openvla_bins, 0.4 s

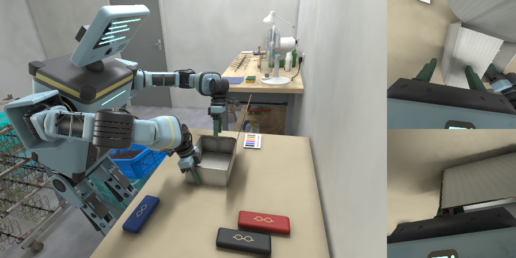R 22 200 960, 39 86 32, 30 -45 84, 9. L 112 12 1116, -1 98 18, -30 17 -94, 69. Base. Camera 1452, -8 -89 -45

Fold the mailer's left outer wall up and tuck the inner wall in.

128 128 128 128 128 128 1 127 157 129 155 130 119 143 128 128 128
